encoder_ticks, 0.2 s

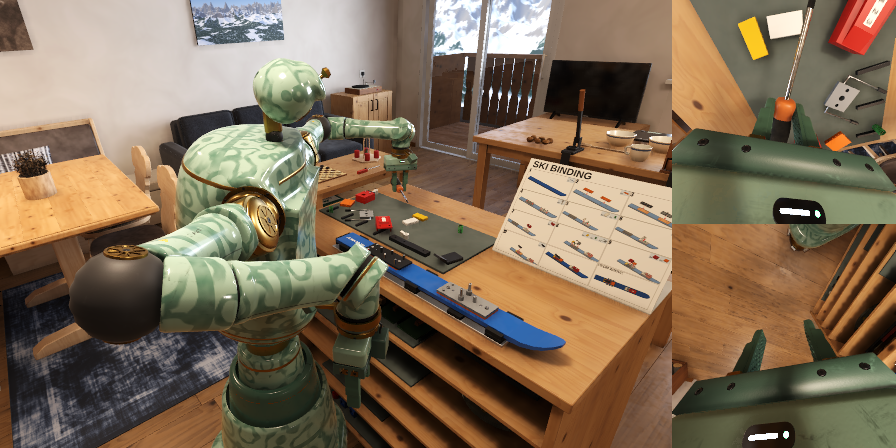R joints 33 108 -32 143 119 -86 79, 282 -371 129, 0 0 -100, 17 98 0, 54. L joints 115 94 -109 97 123 -106 140, 370 563 107, -1 -2 -100, -97 -23 1, 25. Torso joints 298. Base. Camera 321 -848 653, -12 89 -44, 99 11 -4
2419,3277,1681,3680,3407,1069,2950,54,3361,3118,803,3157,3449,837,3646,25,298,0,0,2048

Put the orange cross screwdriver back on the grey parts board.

2419,3278,1681,3681,3407,1069,2951,54,3339,3114,821,3033,3447,851,3735,15,298,0,0,2048
